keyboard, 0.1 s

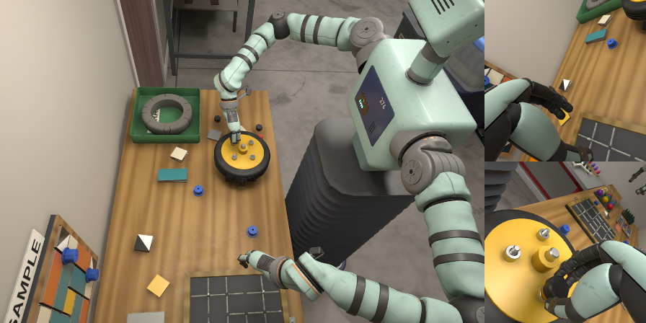R 48 892 707, 0 100 2, 21 2 -98, 21, tips 12 23 104, 20 57 105, 5 56 105. L 109 795 219, 0 100 0, 86 -1 -51, 47, tips 13 -9 105, 20 -69 106, 6 -69 105. Base. Camera 1898, 7 83 56, 100 -9 0

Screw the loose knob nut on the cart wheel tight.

R> e10 x15
